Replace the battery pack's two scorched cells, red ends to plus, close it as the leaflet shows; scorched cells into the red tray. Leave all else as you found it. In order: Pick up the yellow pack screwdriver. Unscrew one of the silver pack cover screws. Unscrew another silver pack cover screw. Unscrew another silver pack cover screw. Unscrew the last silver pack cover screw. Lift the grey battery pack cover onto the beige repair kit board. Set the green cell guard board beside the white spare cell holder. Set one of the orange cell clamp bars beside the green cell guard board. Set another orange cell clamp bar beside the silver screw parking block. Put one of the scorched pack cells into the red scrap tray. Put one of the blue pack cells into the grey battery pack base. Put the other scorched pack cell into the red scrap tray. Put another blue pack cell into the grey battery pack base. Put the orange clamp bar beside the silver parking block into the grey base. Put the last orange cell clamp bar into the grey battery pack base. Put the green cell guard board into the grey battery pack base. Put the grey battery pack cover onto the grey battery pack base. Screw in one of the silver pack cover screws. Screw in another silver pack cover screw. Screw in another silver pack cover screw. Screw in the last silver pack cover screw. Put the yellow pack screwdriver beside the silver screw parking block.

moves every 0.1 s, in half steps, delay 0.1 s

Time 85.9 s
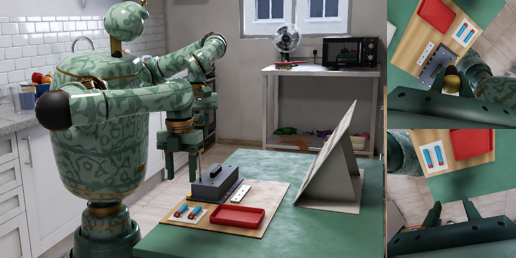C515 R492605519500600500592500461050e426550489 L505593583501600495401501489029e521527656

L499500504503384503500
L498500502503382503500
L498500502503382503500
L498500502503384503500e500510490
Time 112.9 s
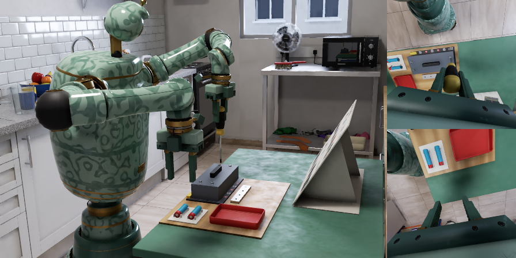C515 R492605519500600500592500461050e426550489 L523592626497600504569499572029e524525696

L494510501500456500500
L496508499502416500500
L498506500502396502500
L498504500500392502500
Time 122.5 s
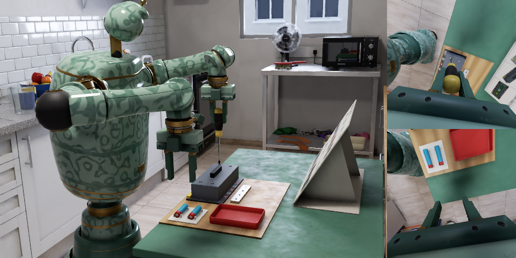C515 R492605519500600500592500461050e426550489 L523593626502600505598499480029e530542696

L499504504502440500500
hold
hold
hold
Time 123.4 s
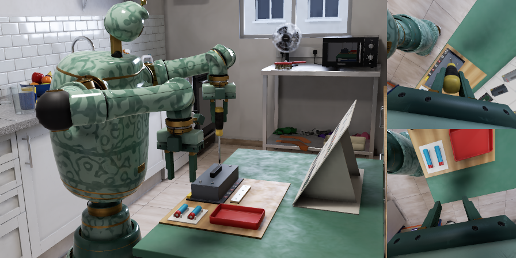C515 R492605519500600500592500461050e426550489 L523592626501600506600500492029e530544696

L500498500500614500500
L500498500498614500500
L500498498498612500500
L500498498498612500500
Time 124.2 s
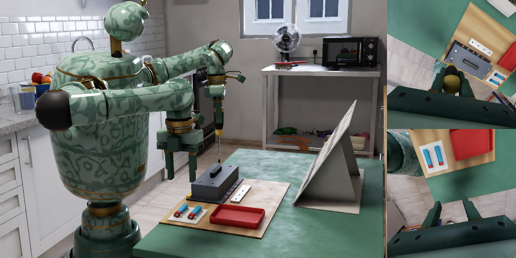C515 R492605519500600500592500461050e426550489 L523592625505600500476501403029e528536698

L498498498498612500500
L496498499498612500500
L496498499498614500500
L496498499500614500500
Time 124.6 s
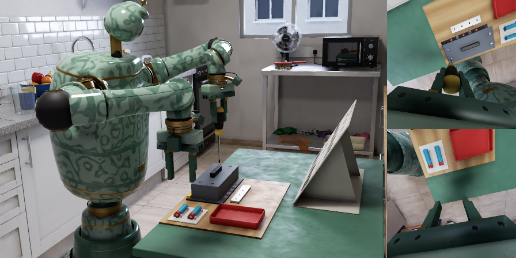C515 R492605519500600500592500461050e426550489 L523592625503600497410501455029e527534699

L498498502500614500500e494484499
L498498502498614500500
L498498502498614500500
L498498502498614498500
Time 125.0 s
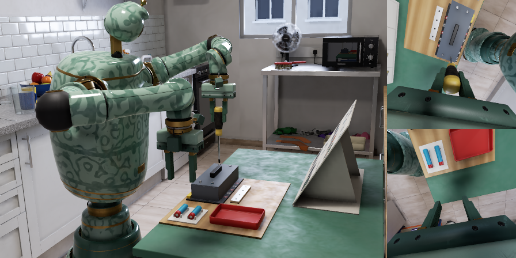C515 R492605519500600500592500461050e426551489 L522592625498600497408500540029e526532700

L498498502498614498500
L498500502500612500500
L498500502500614500500
L498498502500614500500
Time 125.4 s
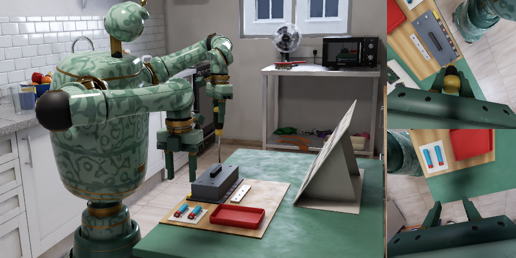C515 R492605519500600500592500461050e426551489 L522592625496600500471499596029e525530699

L498498502500614498500
L500498502498614498500e494480490
L502498502500606500500
L500498502500566500500
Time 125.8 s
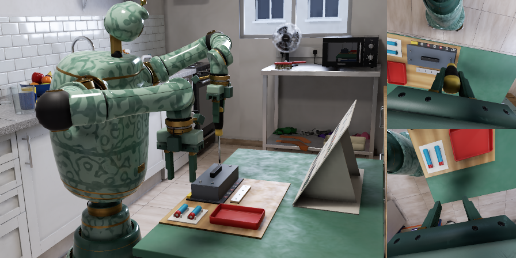C515 R492605519500600500592500461050e426550489 L522592626497600503554499584029e525527697

hold
L500498502500504500500
hold
hold
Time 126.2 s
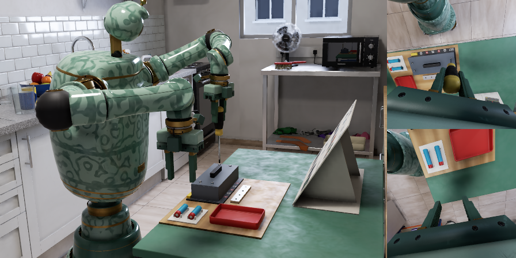C515 R492605519500600500592500461050e426550489 L522592626497600504569499572029e524526696

L498500500
L498508500
L498514502500492500500
L498510502500454500500
L498508500500416500500
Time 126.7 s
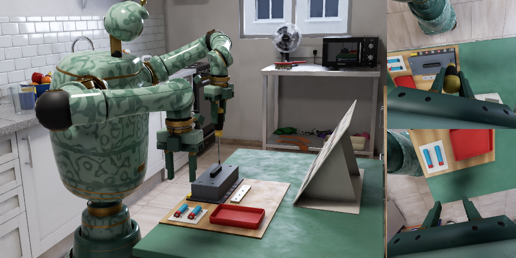C515 R492605519500600500592500461050e426550489 L522593626497600504568499574029e525527696

L500506498502398500500
L502504498502394500500
L502502500500392500500
L502502502500392500500
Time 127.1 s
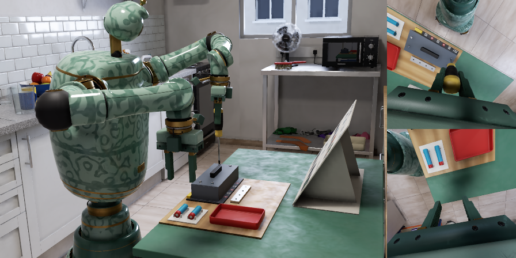C515 R492605519500600500592500461050e426550489 L522593625496600502504499600029e525529697

L502500500502394500500
L502502500504394499500
L502502500504394499500
L502502502502394498500
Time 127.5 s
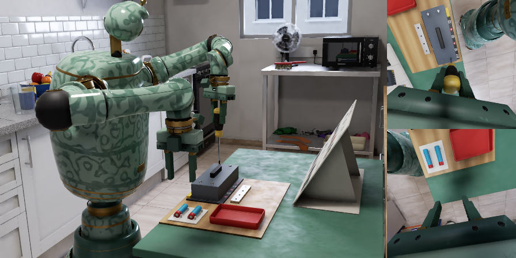C515 R492605519500600500592500461050e426550489 L522593625497600497430500571029e526532699

L502502502502394500500
L503504503504394501500
L502504502504394501500
L501502504504394501500
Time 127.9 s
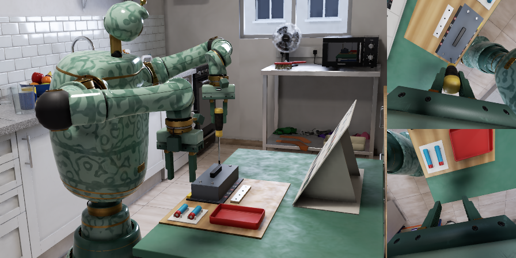C515 R492605519500600500592500461050e426550489 L523593625500600496400500498029e526534700

L501502506504394501500
L501504506504394501500
L499502504504394501500
L499502504504394501500
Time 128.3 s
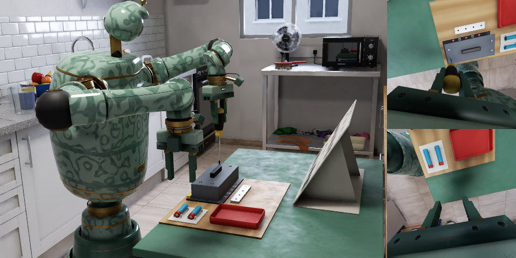C515 R492605519500600500592500461050e426550489 L523593625504600497432500426029e527536700

L499502506503394503500
L499502506503394503500
L499504506503394503500
L497502505504394501500
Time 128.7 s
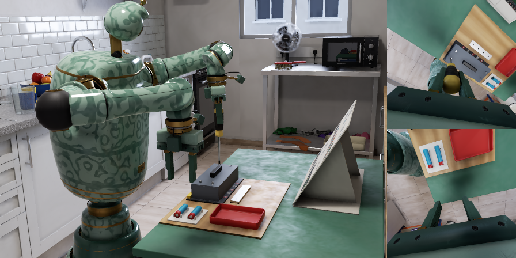C515 R492605519500600500592500461050e426550489 L523593625505600500506500400029e528538698

L497502503504394501500
L497502503503394503500
L497502503502394502500
L497502505502394500500
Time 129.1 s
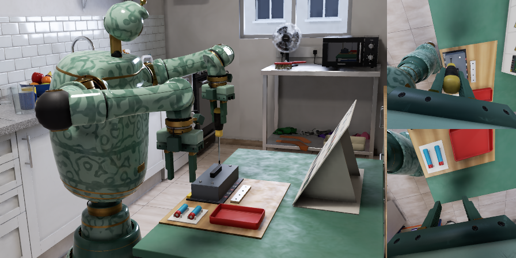C515 R492605519500600500592500461050e426550489 L523593626504600504577500436029e529541696

L497502503502394500500
L497502503502402500500
L500502502502438500500
hold
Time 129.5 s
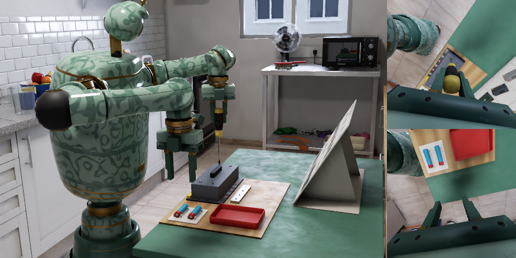C515 R492605519500600500592500461050e426550489 L522593626500600505600499509029e530546696

hold
hold
L500496502
L500492502502508500500
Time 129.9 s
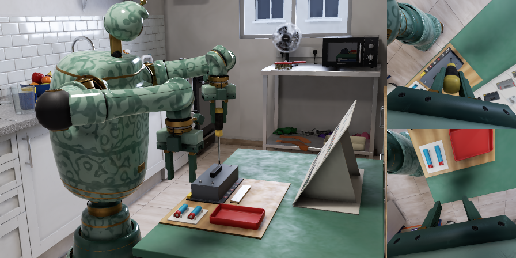C515 R492605519500600500592500461050e426550489 L522593626499600505598500519029e530547696

L502492502502548498500
L502494500500592498500
L500496500500612500500
L500498498500614500500
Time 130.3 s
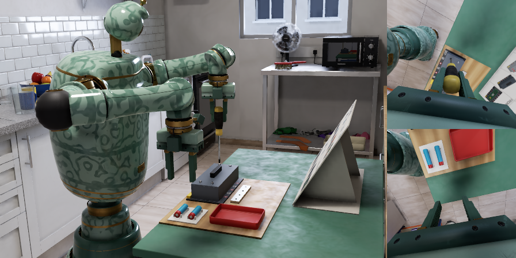C515 R492605519500600500592500461050e426550489 L523592626502600506596500472029e530543696

L500500498498614500500
L500498498498614500500
L500498500498612500500
L500498498498614500500
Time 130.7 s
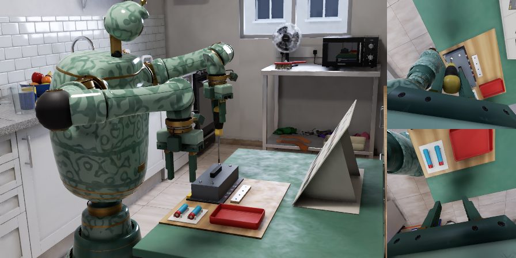C515 R492605519500600500592500461050e426550489 L523592626505600503540501409029e529539697

L498498498500614500500
L498498498500614498500
L498498498498614498500
L498498500498612500500
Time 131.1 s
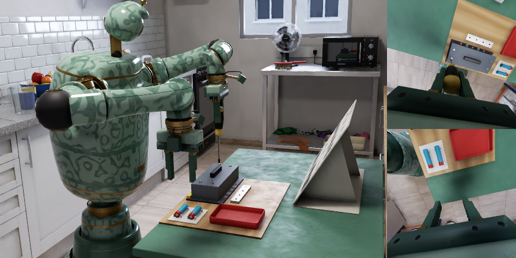C515 R492605519500600500592500461050e426550489 L523592625505600500456502410029e527536698

L498498500498614500500
L497498497500614500500
L496498499500614500500
L496498499498614500500
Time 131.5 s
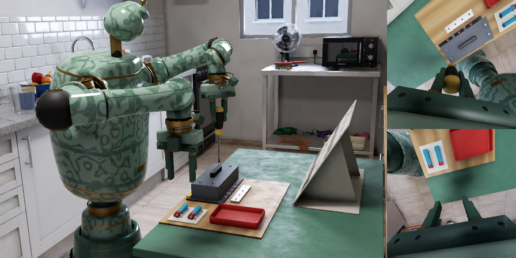C515 R492605519500600500592500461050e426550489 L523592625502600497403501475029e527534700

L498498502498614500500
L498498502500614500500
L496498501500614500500
L498498502498614498500e495484495
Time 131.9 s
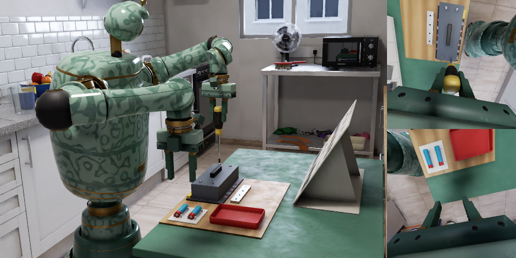C515 R492605519500600500592500461050e426550489 L522592625498600497419500559029e526532700

L498500502498614498500
L498498502500614500500
L499498504500614500500
L499498504500614500500
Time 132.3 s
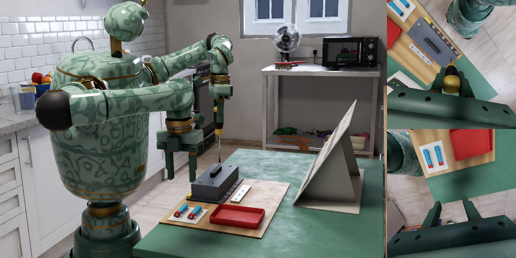C515 R492605519500600500592500461050e426550489 L522592625496600501493499600029e525529698

L500498502500614498500
L500498502498606498500
L500500502500566500500
L500500502500522500500
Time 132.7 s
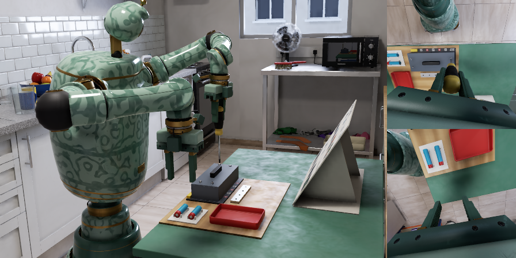C515 R492605519500600500592500461050e426550489 L522592626497600504566499575029e525527697

hold
L498498500500500500500
hold
hold
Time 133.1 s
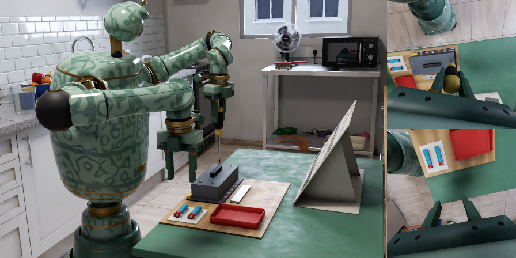C515 R492605519500600500592500461050e426550489 L522592626497600504569499572029e525527696

L498502500
L498506500500492500500
L498506500500456500500
L498504500500416500500
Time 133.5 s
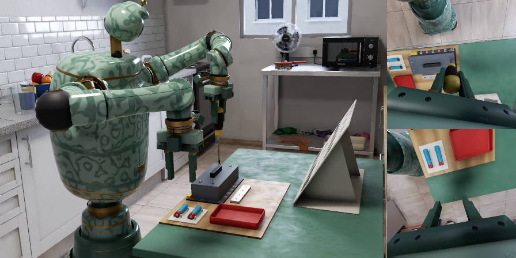C515 R492605519500600500592500461050e426550489 L522593626497600504564499577029e525527696

L498502500500396500500
L500502498500394500500
L500502498502394502500
L500502498502394500500
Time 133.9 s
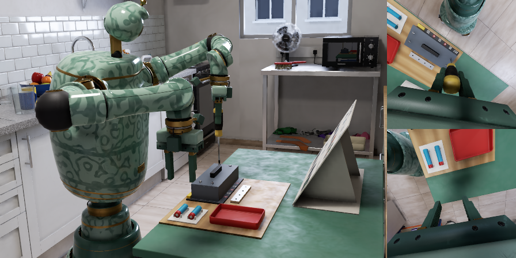C515 R492605519500600500592500461050e426550489 L522593625496600501493499600029e526530697

L500502500502394500500
L500502500502394500500
L502502500502392500500
L502502502502392500500
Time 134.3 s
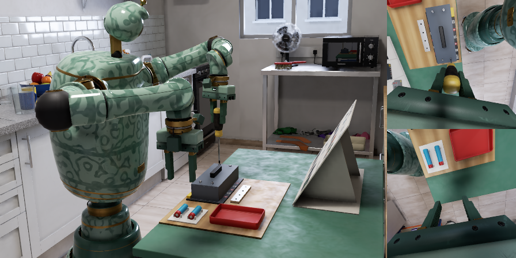C515 R492605519500600500592500461050e426550489 L522593624498600497423500563029e526533699

L502502502502394500500
L502504502502394500500
L502504502502394502500
L501502504503394503500
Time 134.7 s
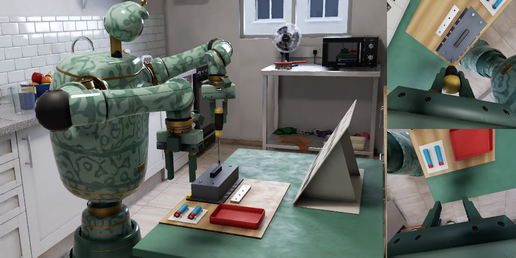C515 R492605519500600500592500461050e426550489 L523593624501600496401501487029e527535700

L501504504503394503500
L499504504503394503500
L499504506504394501500
L499502506503394503500
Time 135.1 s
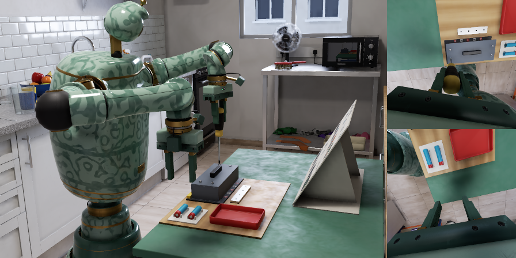C515 R492605519500600500592500461050e426550489 L523593625505600498441501419029e528537699

L499502506502394502500
L497502505503394503500
L497504505503394503500
L497504505502392502500
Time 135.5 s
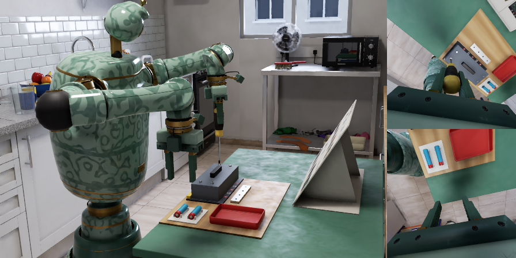C515 R492605519500600500592500461050e426550489 L523593625506600501518500402029e529539698

L497502505502394502500
L497502503502394502500
L495502503503394503500
L495502503503394503500
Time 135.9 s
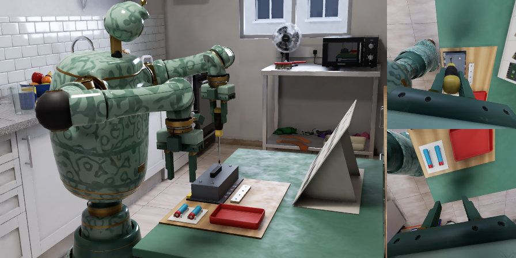C515 R492605519500600500592500461050e426550489 L523593626503600504584499446029e530543697

L497502503502394502500
L497502503502400500500
L498504502502438500500
L500504502502478500500
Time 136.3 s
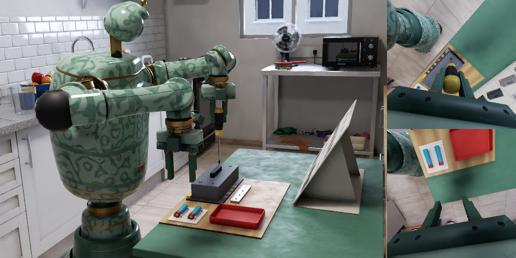C515 R492605519500600500592500461050e426550489 L522593626500600505599499517029e531548695

L500504502
hold
L500502502
L500498502
L500494502502510500500
L500492502500550500500
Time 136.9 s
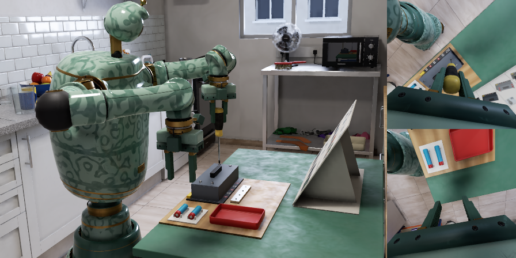C515 R492605519500600500592500461050e426550489 L522593626499600505598500521029e531549695

L500496502500594498500
L502498500498614498500
L502498498498616500500
L500498498500616500500
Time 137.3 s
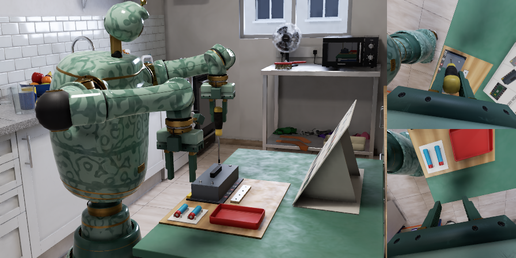C515 R492605519500600500592500461050e426550489 L523592626502600505593500462029e530544696

L500498498498616498500
L500498498498616500500
L500498498498616500500
L498498498498616500500
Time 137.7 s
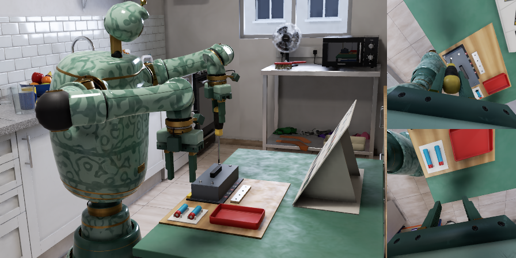C515 R492605519500600500592500461050e426550489 L523592626505600502529501404029e529540697

L499498496498616498500
L499498496498616498500
L497498497500616500500
L496498499500616500500
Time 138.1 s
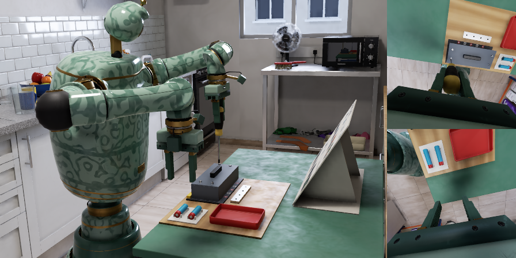C515 R492605519500600500592500461050e426550489 L523592625504600498444501417029e528537699

L496498499498616500500
L496498499498618500500
L496498499498618500500
L496498499498616500500
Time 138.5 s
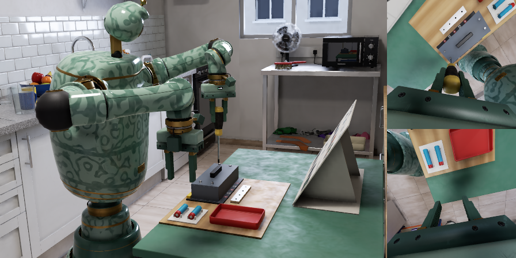C515 R492605519500600500592500461050e426550489 L522592625500600497400500491029e527535700

L498498502498616498500
L497498503498616498500
L497498503498616500500e495484493
L498498502500616500500
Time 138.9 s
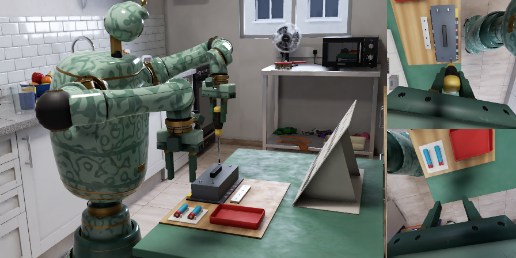C515 R492605519500600500592500461050e426550489 L522592625497600498430500572029e526533699

L498500502500608498500
L498500502500568500500
L498498502500524500500
hold
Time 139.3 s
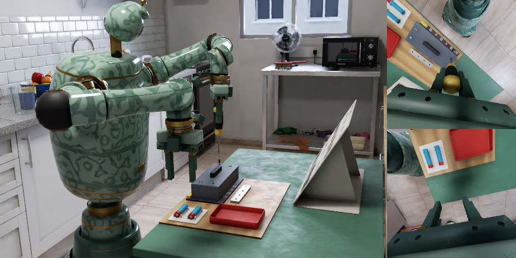C515 R492605519500600500592500461050e426550489 L522592625495600501496499600029e526530698

hold
hold
L502504502
L502508502498492500500
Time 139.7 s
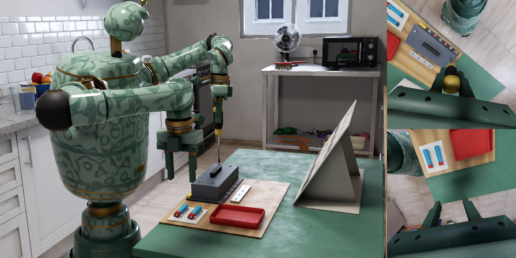C515 R492605519500600500592500461050e426550489 L522592625496600501498499600029e526530697

L500504500498452502500
L500500500502408502500
L502500500502388502500
L502500500502384502500
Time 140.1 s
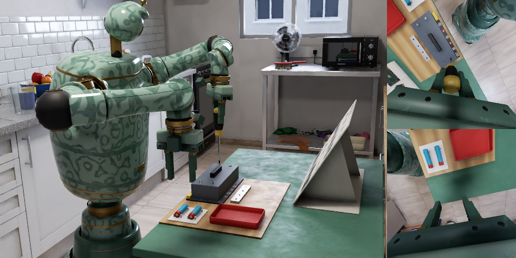C515 R492605519500600500592500461050e426550489 L522593625495600498452500588029e526532699

L502500502502384502500
L502500502503382503500
L500500502503382503500
L500500502503384503500
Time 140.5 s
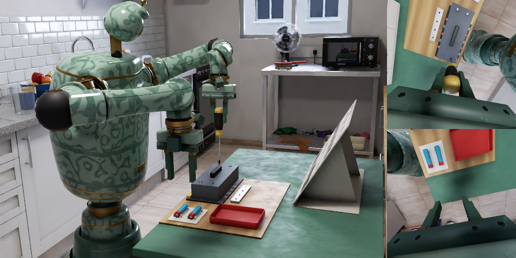C515 R492605519500600500592500461050e426550489 L523593625499600494402500518029e527535701

L499500504503384505500
L499500504503384505500
L497502503503382505500
L497502503503382505500
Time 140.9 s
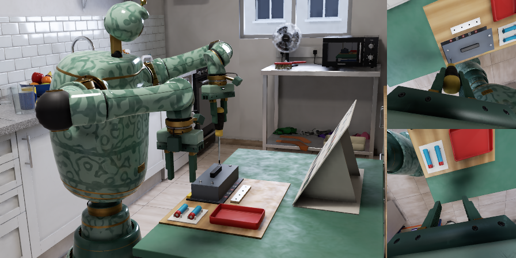C515 R492605519500600500592500461050e426550489 L523593625504600495424500435029e527537701

L497502503503384505500
L498502502503384507500
L498502502501384506500
L495502503501384504500
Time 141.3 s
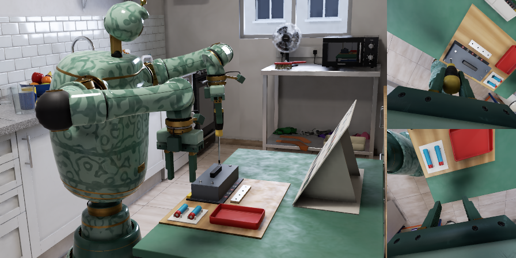C515 R492605519500600500592500461050e426550489 L523593626506600500503499400029e528539699

L496502501501384504500
L498502502499384504500
L498502502499384504500
L498502502499384504500
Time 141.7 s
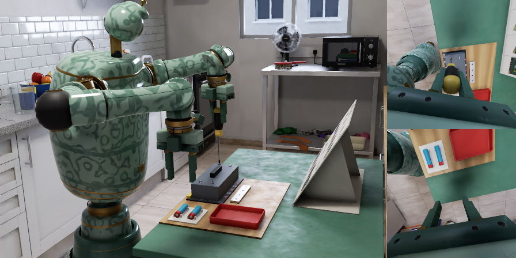C515 R492605519500600500592500461050e426550489 L523593626504600504579499439029e529543697

L498502502500382502500
L498502502500390502500
L500496502500432502500
L502492502
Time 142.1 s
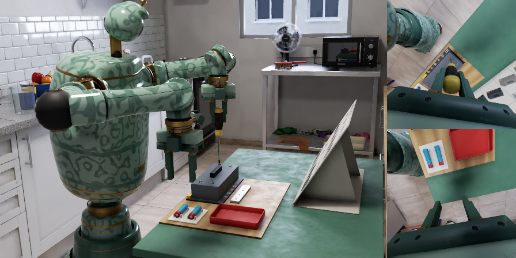C515 R492605519500600500592500461050e426550489 L522592626500600505599499516029e531548696

L500490500500516498500
L500494500500564498500
L500496500498602498500
L502498498498614498500
